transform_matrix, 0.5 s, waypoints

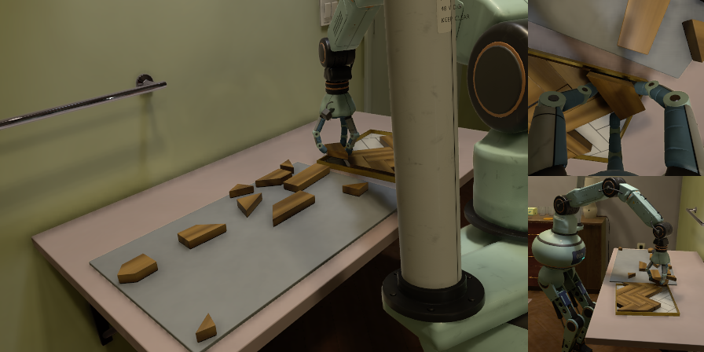R 611 -127 56, -1 0 -100, 98 20 0, 57, tips 0 -38 146, 34 18 147, -31 15 146. Base. Camera -357 463 478, 86 -32 -40, -39 -92 -9
matrix: -0.195 0.981 -0.005 0.611 0.981 0.195 0.005 -0.127 0.006 -0.004 -1.000 0.056; gripper: 0.057; thumb: 0.000 -0.038 0.146; index: 0.034 0.018 0.147; middle: -0.031 0.015 0.146
base: 0.000 0.000 0.000

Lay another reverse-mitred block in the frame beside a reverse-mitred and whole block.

matrix: -0.195 0.981 0.009 0.612 0.981 0.195 0.018 -0.129 0.016 0.013 -1.000 0.042; gripper: 0.043; thumb: 0.000 -0.033 0.145; index: 0.021 0.011 0.144; middle: -0.022 0.012 0.144
